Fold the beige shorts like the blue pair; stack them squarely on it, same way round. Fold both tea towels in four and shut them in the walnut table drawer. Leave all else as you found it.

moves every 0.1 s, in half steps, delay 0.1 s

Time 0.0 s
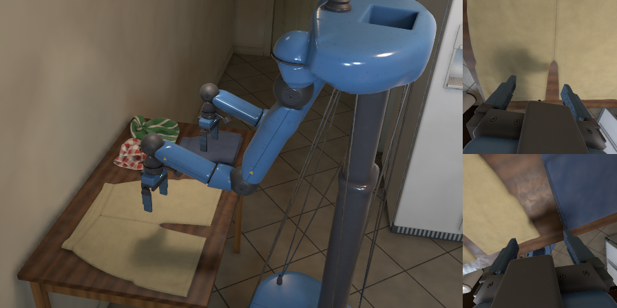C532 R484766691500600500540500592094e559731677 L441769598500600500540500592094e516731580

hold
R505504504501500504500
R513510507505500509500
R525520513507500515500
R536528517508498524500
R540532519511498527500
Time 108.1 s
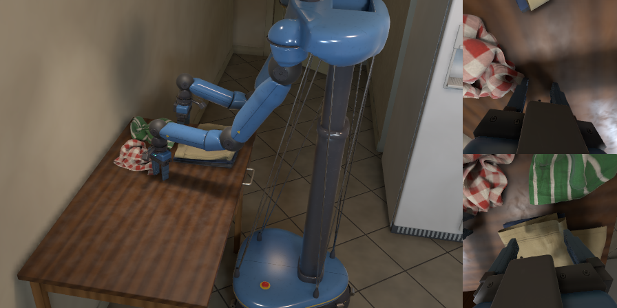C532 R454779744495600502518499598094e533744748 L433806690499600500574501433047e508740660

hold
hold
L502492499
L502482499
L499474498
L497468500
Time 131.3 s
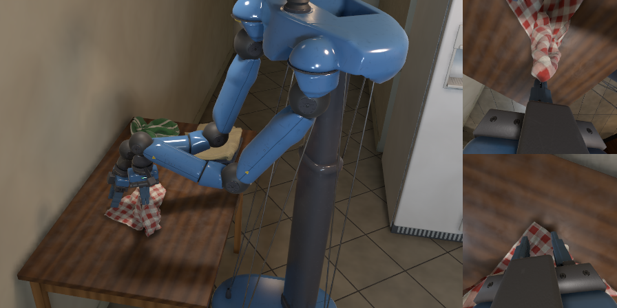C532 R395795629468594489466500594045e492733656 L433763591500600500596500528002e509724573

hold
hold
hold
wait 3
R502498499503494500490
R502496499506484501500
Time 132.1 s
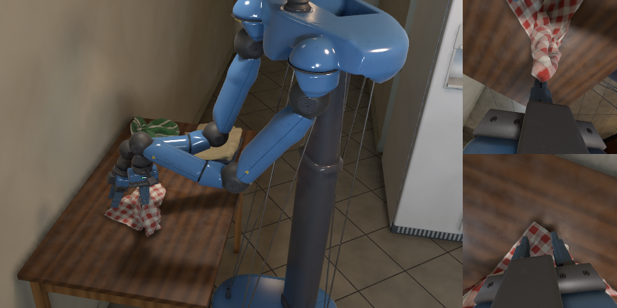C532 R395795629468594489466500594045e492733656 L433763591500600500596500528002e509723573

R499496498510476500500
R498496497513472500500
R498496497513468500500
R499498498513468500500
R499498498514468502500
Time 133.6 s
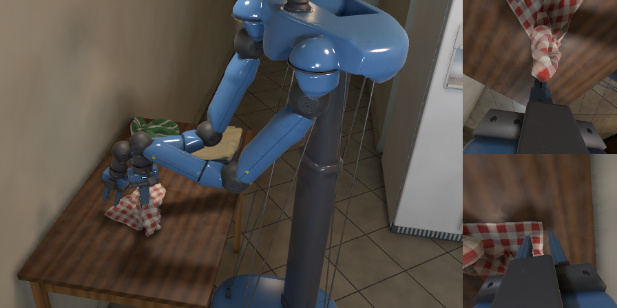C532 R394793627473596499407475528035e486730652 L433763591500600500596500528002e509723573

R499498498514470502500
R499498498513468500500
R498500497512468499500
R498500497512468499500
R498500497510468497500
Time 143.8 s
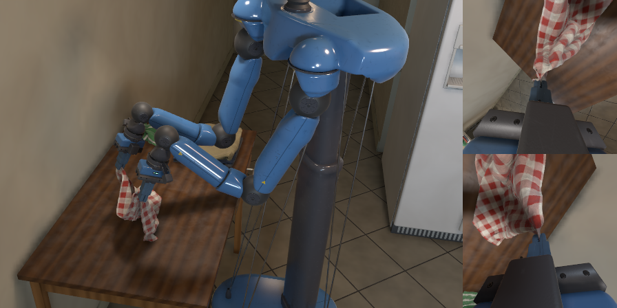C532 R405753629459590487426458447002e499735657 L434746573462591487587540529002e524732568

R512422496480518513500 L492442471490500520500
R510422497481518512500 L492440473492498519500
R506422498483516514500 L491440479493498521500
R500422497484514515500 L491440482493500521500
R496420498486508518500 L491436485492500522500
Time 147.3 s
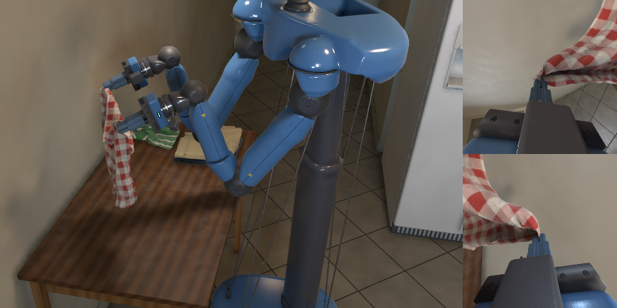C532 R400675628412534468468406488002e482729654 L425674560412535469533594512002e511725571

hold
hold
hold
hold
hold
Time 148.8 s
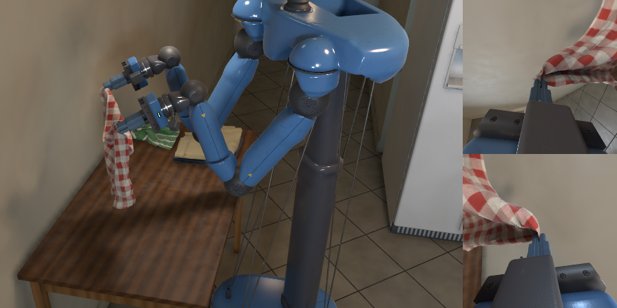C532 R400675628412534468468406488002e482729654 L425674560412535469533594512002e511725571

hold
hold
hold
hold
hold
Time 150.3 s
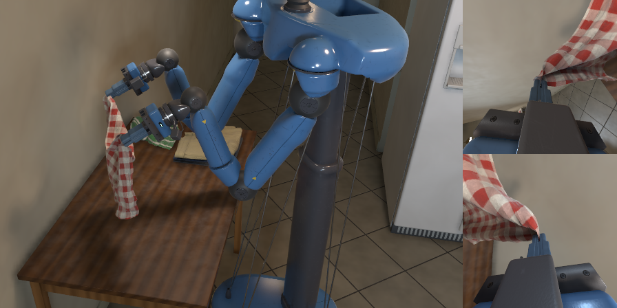C532 R401685632416546470457411485002e484730656 L427685557416545470543589515002e515728568

R503548520506500482500 L516550488506500482500
R503550520508500484500 L516550488506500482500
R503550520508500484500 L515550486506500482500
R503548520506502482500 L515550486506500482500
R503548520506502482500 L517550486506500482500
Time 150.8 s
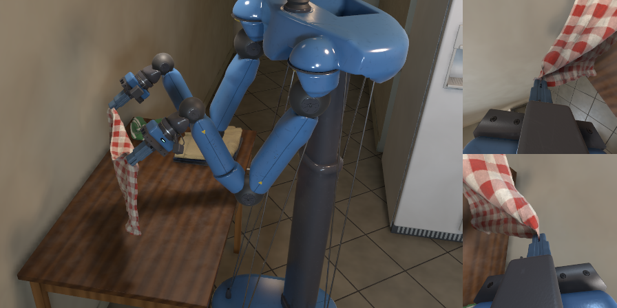C532 R402699638425561473443420479002e488731659 L431699553425560473557580520002e520730565

R505548519506500482500 L517550486505500484500
R505548519505500484500 L516548488505500484500
R502538516506500488500 L513538490505500486500
R503526510505500491500 L508526494505500491500
R502512506 L505514496
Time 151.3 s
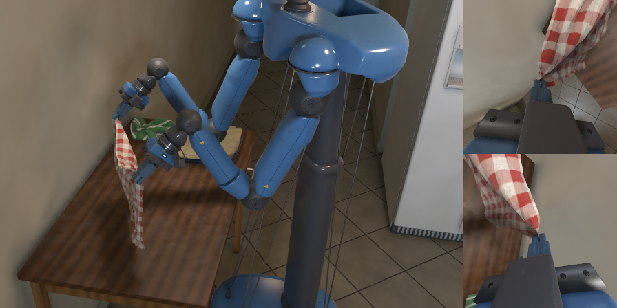C532 R402712643435573477432431475002e490732661 L435712550435572477568569524002e524732562

hold
hold
hold
hold
hold
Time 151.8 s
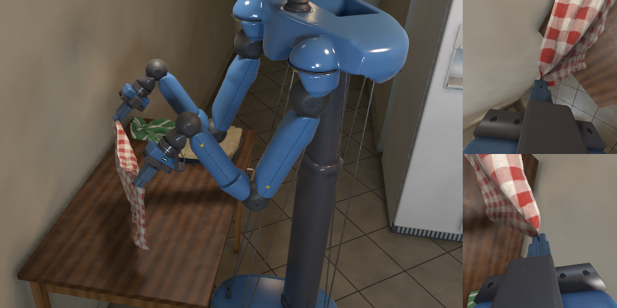C532 R403714644437574478430433475002e490732661 L436714549436574478569567525002e525732562

hold
R500500500
hold
hold
hold
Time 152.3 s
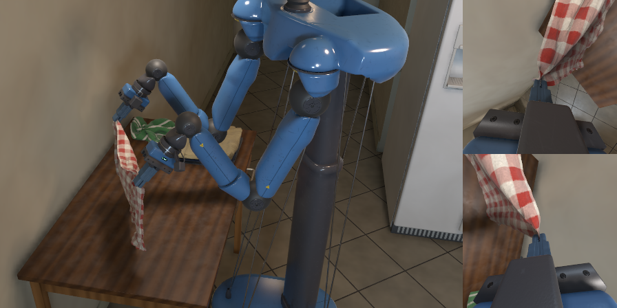C532 R402714644437574478430433475002e490732661 L436714549436574478569567525002e525732562

hold
hold
hold
hold
hold
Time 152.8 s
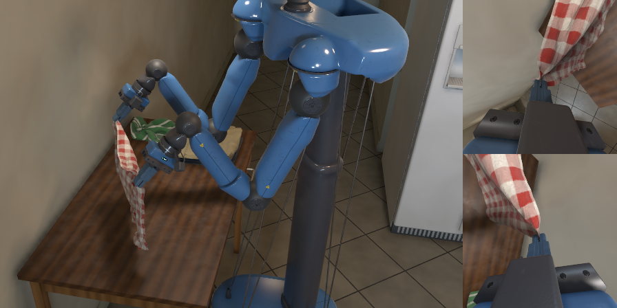C532 R402714644437574478430433475002e490732661 L436714549436574478569567525002e525732562

hold
hold
hold
R502502503496496498500 L504502502
R503504508491492495500 L506504505499500498500
R507506512485486494500 L510504510
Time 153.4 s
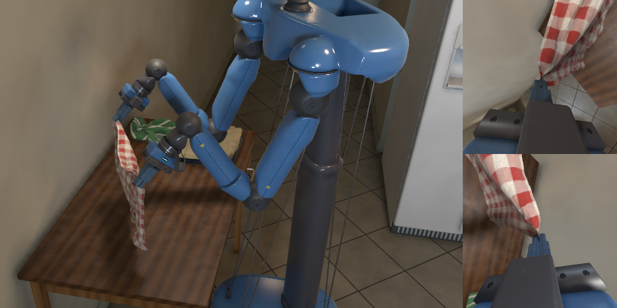C532 R403714644438574475430433475002e490732661 L436714549436574478570567525002e525732562

R509508515482482494500 L513506513
R510508520482482494500 L513506513
R510508520481482492500 L513506510
R511508517481482492500 L513508510
R509508515482482494500 L513508510
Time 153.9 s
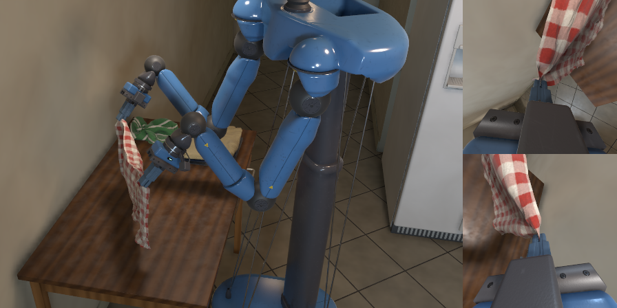C532 R405717649449572453430433475002e490732667 L440716552437574477570567525002e528733563

R511508517481482492500 L514508512
R512506519481482492500 L514508512
R512506519481484492500 L514506512
R511506517482484494500 L514506512
R510506520482482494500 L513508510
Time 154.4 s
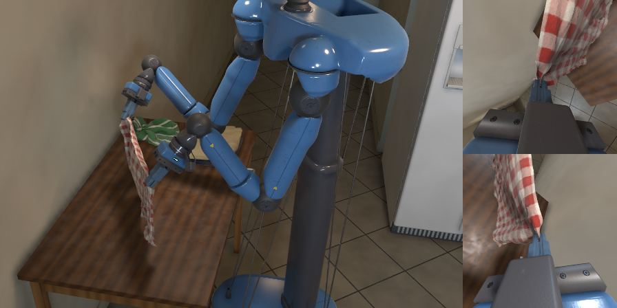C532 R408719653463564433430433475002e489732673 L444718555437574477570567525002e533735564

R510506520482482494500 L512508509
R508504514485486494500 L509506508
R506502511489490496500 L508504507
hold
R501500502
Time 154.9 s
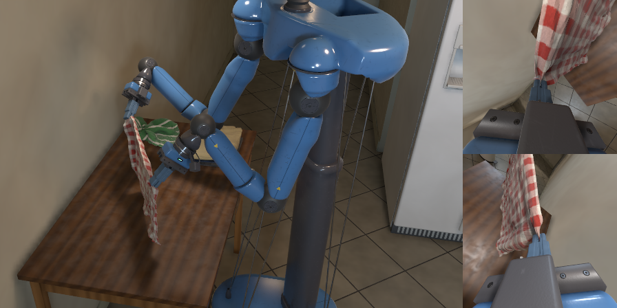C532 R410720657476555420430433475002e487730677 L446720558437574477570567525002e537735564

hold
hold
hold
R501500502
hold
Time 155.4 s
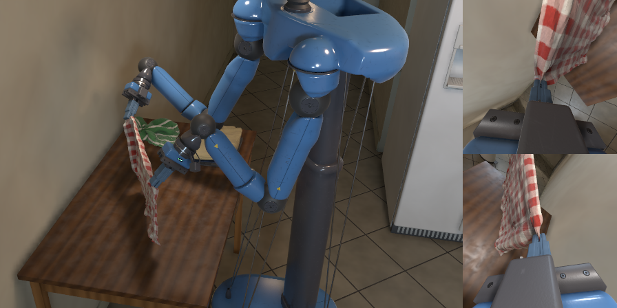C532 R411720657476555420430433475002e487730677 L446720558437574477570567525002e537735564

hold
hold
hold
hold
hold
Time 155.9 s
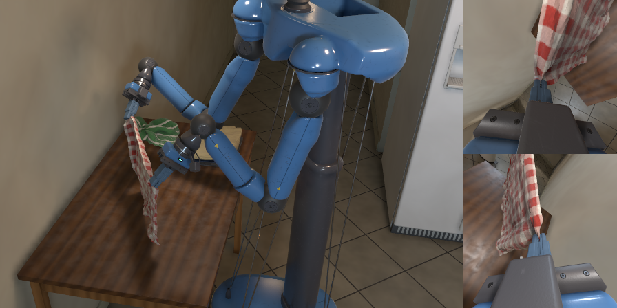C532 R411720657476555420430433475002e487730677 L446720558437574477570567525002e537735564

hold
hold
hold
hold
hold
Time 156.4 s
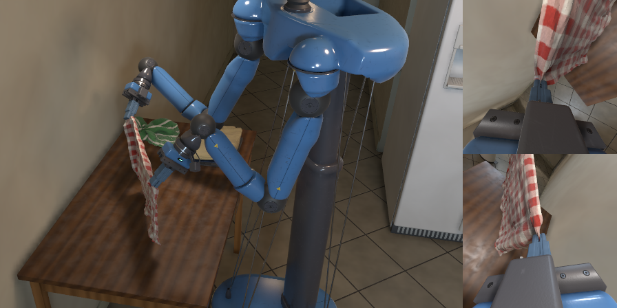C532 R411720657476555420430433475002e487730677 L446720558437574477570567525002e537735564

hold
hold
hold
hold
hold
R504502505503504500500 L505504504
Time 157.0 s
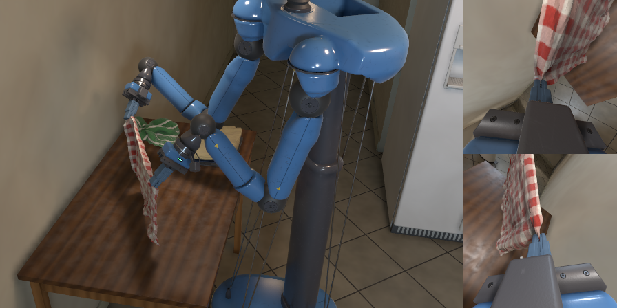C532 R411720657476555420430433475002e487730677 L446720558437574477570567525002e537735564

R509504511508508504500 L510510510
R514504515515514506500 L515516516
R519506518518518506500 L519520518
R519506521519518508500 L520522520
R519508521520518510500 L519524521498500501500
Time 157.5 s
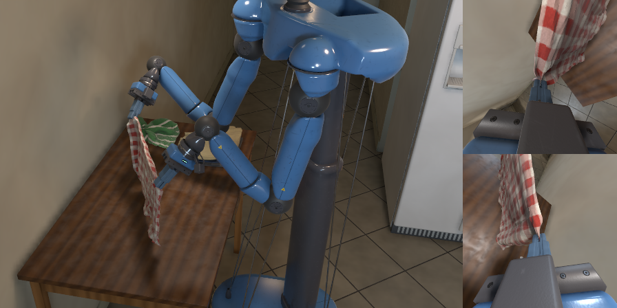C532 R414722661464563431430433476002e493732676 L450724561437574477570567525002e542736564

R519508521519520508500 L519524521
R520508522519520508500 L519522521501500502500
R518506524520520510500 L519522521501500502500
R517506522517518509500 L519522521
R515506516513514507500 L515518516498500501500
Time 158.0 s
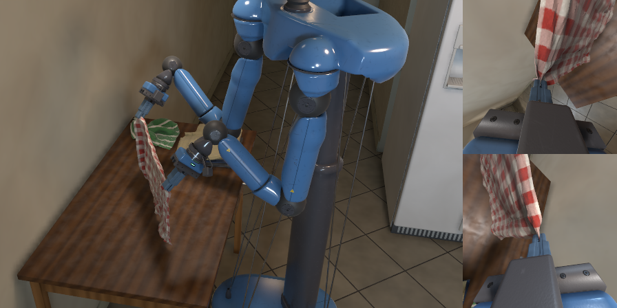C532 R419724667447570452431431476002e503736671 L455731567436573477569568525002e552737563

R511504511511510504500 L510512510
R505502506507506502500 L505506506
hold
hold
hold
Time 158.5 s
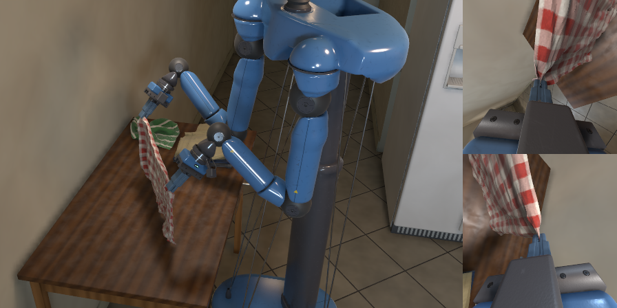C532 R421725669442571461432431476002e509737668 L457733569435572476568569524002e556738562

hold
R502498499
hold
hold
hold
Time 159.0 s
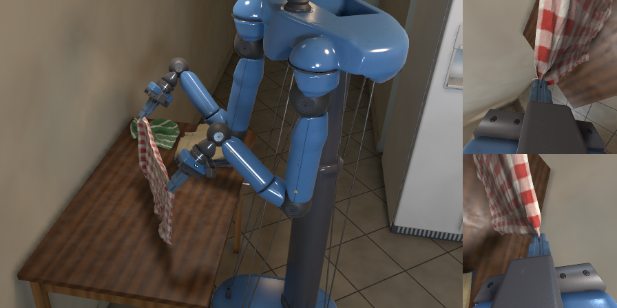C532 R421725669442571460432431476002e509737668 L457733569435572476568569524002e556738562

hold
hold
hold
hold
hold
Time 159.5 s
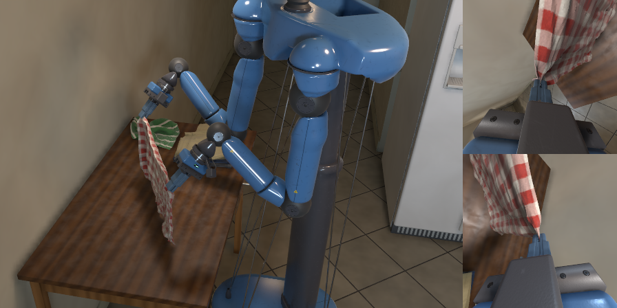C532 R421725669442571460432431476002e509737668 L457733569435572476568569524002e556738562

hold
hold
hold
hold
hold
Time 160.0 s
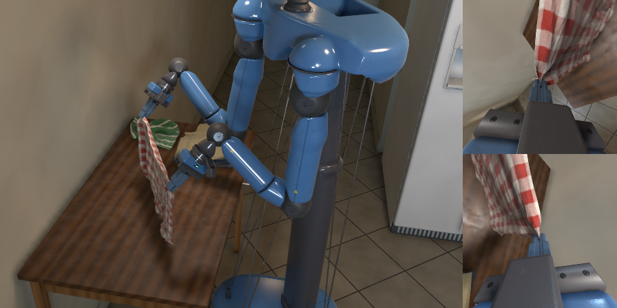C532 R421725669442571460432431476002e509737668 L457733569435572476568569524002e556738562

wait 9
R494504499 L495504496
R489510496503502500500 L488510494502500499500
R481516492504504499500 L482516494
R477520490506506498500 L478522492502500499500
R474520490506506498500 L475524491502500496500
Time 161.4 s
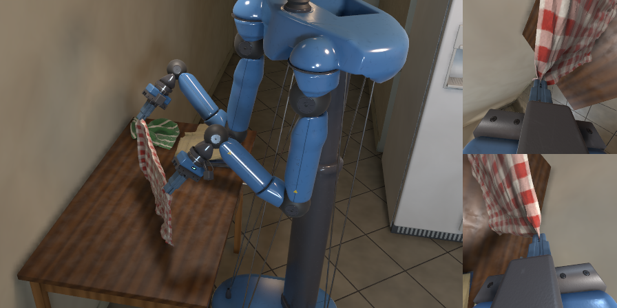C532 R419727668442572463431432475002e509737668 L454735568436573477569568525002e555738562

R474520490506504501500 L474522490
R475522491506504501500 L475520491502500499500
R477522490504504499500 L478520492502500499500
R477522490503502498500 L478520492500500497500
R475522491503502498500 L478520492500500497500
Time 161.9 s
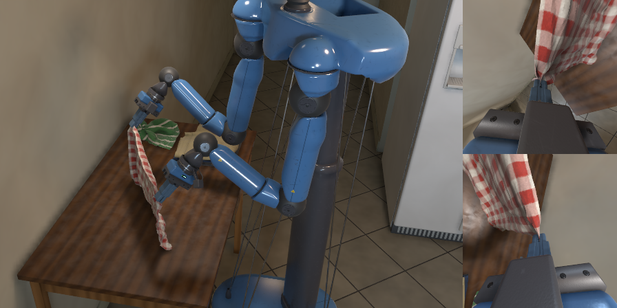C532 R412733665441575469429434475002e508737666 L447742566437575478570566526002e552737563

R475522491504504499500 L478520492
R475522491 L478522492502500499500
R477522490503502500500 L478522492502500496500
R478522492504502499500 L478520492
R477524493503502498500 L479518493
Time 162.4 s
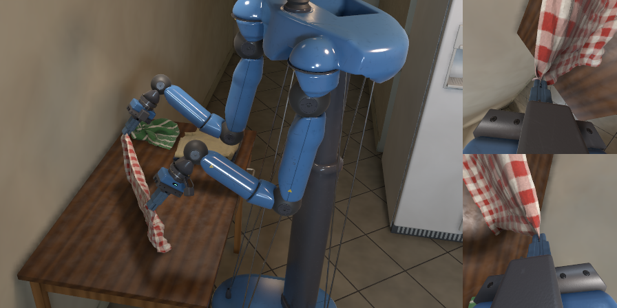C532 R405740663441576473428435474002e506737666 L441748564439577478572564526002e548737563

R475524491503502498500 L481520492500500497500
R477524490504504499500 L478520492
R477522490504504499500 L478520492503500498500
R477522493 L481520492
R477522493503502498500 L481520492500500497500
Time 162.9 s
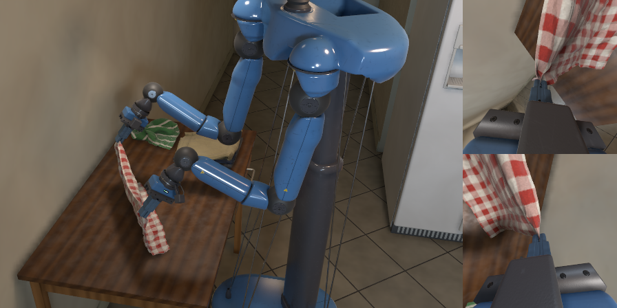C532 R398747661442578477426438474002e503736665 L435754562441578479573563527002e543737563

R478524492 L479520493
R477524490 L479520493
R475522491502500499500 L479522493502500499500
R477522493 L478520492
R477522490 L478520492500500497500
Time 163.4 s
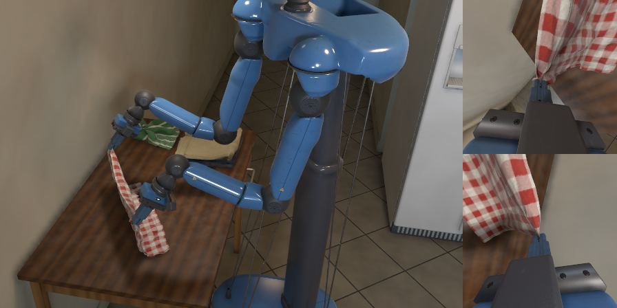C532 R391753658443579479425439474002e499735665 L429760559442579480574561527002e539736563

R477522490502500499500 L481520492
R478524492 L481520492
R478524492500500497500 L479522493502500499500
R475522491 L479520493
R475524491 L481520492500500497500
